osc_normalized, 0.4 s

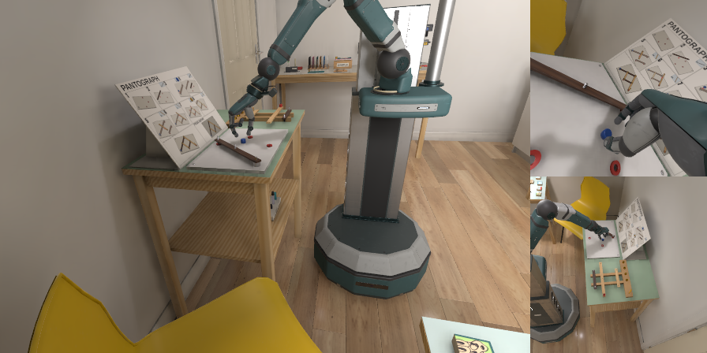R 335 -518 851, 0 0 -100, 44 -90 0, 16, tips 15 25 124, 15 69 126, 6 43 74. Base. Camera 1270 -175 1174, -86 -25 -46, -24 97 -7

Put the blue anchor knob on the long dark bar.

[-0.006, -0.004, -0.114, 0.000, 0.000, 0.000, 0.65, 0.000, 0.000, 0.000, 0.000, 0.000, 0.000, 0.000, 0.000, 0.000, 0.000, 0.000, 0.000]
